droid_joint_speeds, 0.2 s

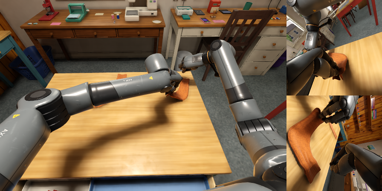R joints 28 38 5 80 73 -75 -86, 679 -368 198, 52 -2 -85, 21 97 10, 0, tips 15 40 123, 24 50 125, 6 51 124, -13 41 61. L joints 75 12 -75 80 56 -50 21, 548 -243 198, 10 0 -100, -41 91 -4, 0, tips 16 -38 125, 24 -52 125, 6 -48 125, -14 -43 56. Torso joints 591. Base. Head -12 49. Camera 127 -16 678, 65 -13 -75, -20 -98 0

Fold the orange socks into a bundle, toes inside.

[0.01, 0.02, -0.01, 0.00, -0.04, -0.05, 0.17, 0.78, 0.000, -0.100, 0.005, 0.010, 0.085, 0.005, 0.000, 0.071, 0.004, 0.000, -0.005, 0.021, 0.00, 0.00, -0.02, -0.04, 0.11, 0.04, -0.20, 1.00, 0.000, 0.000, 0.000, 0.000, 0.000, 0.000, 0.000, 0.000, 0.000, 0.000, 0.000, 0.000, 0.000, 0.000, 0.000, 0.00, 0.00, 0.00]
